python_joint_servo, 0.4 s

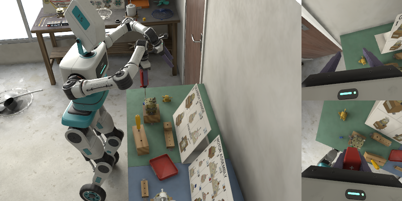R joints 106 3 -84 86 -73 98 54, 389 57 288, -1 0 -100, 52 -85 0, 42. L joints 102 66 -87 117 -108 84 60, 525 318 278, 53 8 -85, 16 -99 0, 90. Torso joints 349. Base. Camera 777 -1525 1456, -17 76 -63, 98 18 -4
right.servo_j([1.857, 0.050, -1.470, 1.507, -1.280, 1.703, 0.938])
right.gripper.move(0.042)
left.servo_j([1.774, 1.153, -1.522, 2.042, -1.878, 1.459, 1.051])
left.gripper.move(0.090)
torso.move(0.349)
base.move(0.000, 0.000, 0.000)

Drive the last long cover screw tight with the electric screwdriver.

right.servo_j([1.886, 0.077, -1.459, 1.358, -1.273, 1.775, 0.809])
right.gripper.move(0.032)
left.servo_j([1.773, 1.154, -1.522, 2.044, -1.879, 1.457, 1.052])
